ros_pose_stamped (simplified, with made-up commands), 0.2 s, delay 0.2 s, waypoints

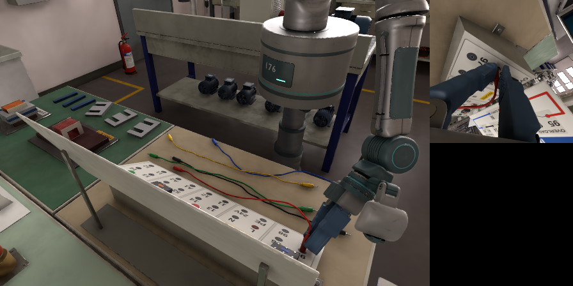R 570 476 896, 75 -6 -66, 56 59 58, 10. Camera 917 609 1418, -48 -64 -60, -78 62 -4
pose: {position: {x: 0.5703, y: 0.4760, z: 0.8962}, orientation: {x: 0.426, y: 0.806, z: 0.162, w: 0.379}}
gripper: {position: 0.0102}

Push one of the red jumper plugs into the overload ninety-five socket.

pose: {position: {x: 0.5704, y: 0.4752, z: 0.8962}, orientation: {x: 0.425, y: 0.805, z: 0.160, w: 0.380}}
gripper: {position: 0.0253}
